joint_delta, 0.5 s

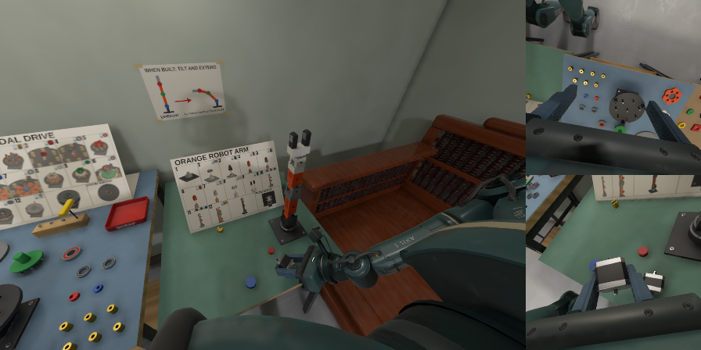R joints 63 74 -126 130 -42 -26 -69, 313 -184 85, 57 56 -61, 58 -79 -18, 42. L joints 32 116 -17 127 118 -89 26, 274 393 379, 0 0 -100, 0 100 0, 110. Torso joints 382. Base. Head -22 38. Camera 109 -32 622, 73 -29 -62, -37 -93 0

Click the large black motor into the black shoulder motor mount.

R490533581573743191455490 L498499503499500499500500 B500500500 E500500
